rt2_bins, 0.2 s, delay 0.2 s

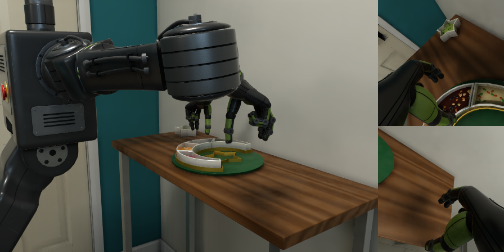R 398 -307 172, -1 1 -100, 98 -17 -1, 78, tips 15 0 125, 24 93 126, 7 93 126, -10 41 66, -21 39 60. L 568 121 90, 0 0 -100, -7 -100 0, 73, tips 15 -3 125, 24 -90 126, 6 -91 126, -10 -41 64, -22 -40 58. Base. Camera -138 -883 360, 53 82 -21, 84 -55 0

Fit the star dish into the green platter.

0 128 129 128 128 128 128 49 128 128 128 128 128 128 128 128 128 128 128 128 128 128 128 141 163 128 127 129 84 24 128 131 128 128 126 128 129 125 128 128 128 128 128 128 128 128 128 128
